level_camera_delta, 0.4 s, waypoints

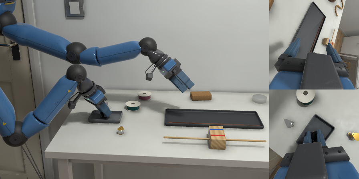R -129 601 1295, 42 85 33, 62 0 -78, 23. L 198 498 1297, 68 67 -29, 12 -49 -87, 94. Camera 632, -1 36 93, 100 2 0

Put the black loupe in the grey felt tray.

R500507500500500500515 L500500500
